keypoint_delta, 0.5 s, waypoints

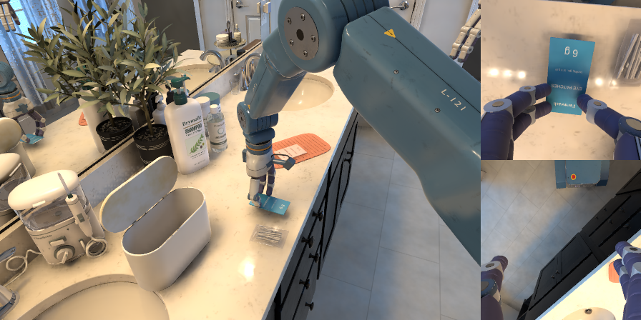R 543 255 746, 0 100 0, -94 0 -33, 126, tips 0 -75 146, 12 74 147, -12 74 147. L 16 548 616, 1 100 4, -41 4 -91, 30, tips 0 28 145, 12 -20 148, -12 -18 145. Camera 1493, -4 58 82, 100 7 0

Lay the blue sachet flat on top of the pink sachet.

R501500500499500500499500500 L552481597504501546458492523t500492498i500511496m500500500
